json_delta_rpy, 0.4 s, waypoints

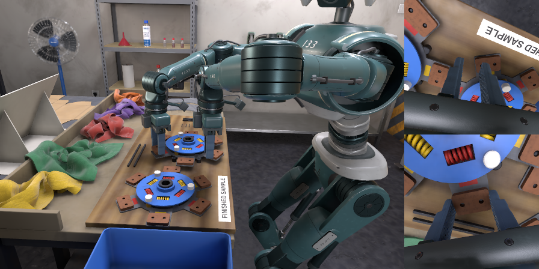R 541 55 55, 0 0 -100, -52 86 0, 48. L 378 149 96, 1 0 -100, -17 98 0, 24. Base. Camera 366 847 455, 4 -91 -40, -100 -5 2

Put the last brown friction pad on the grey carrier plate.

{"right": {"position": {"x": 0.0, "y": 0.0, "z": -3.7}, "rotation": {"roll": 0.0, "pitch": 0.0, "yaw": 0.4}, "grip": 0.34}, "left": {"position": {"x": -0.1, "y": -0.3, "z": 0.0}}, "base": {"forward": 0.0, "left": -0.2, "turn_left": 0.0}}
